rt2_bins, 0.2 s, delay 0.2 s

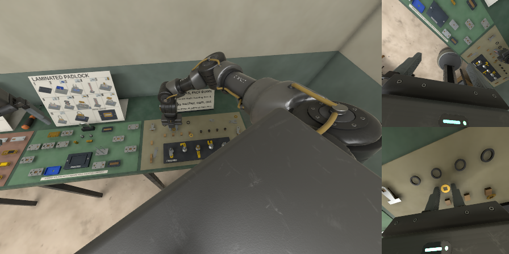R 535 -218 12, 0 0 -100, -57 -82 0, 28. L 549 228 406, 0 0 -100, 0 -100 0, 110. Head -36 58. Camera 106 -40 745, 43 -31 -85, -58 -81 0

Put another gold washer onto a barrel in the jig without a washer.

0 128 128 131 128 128 128 227 128 128 128 128 128 128 0 128 128
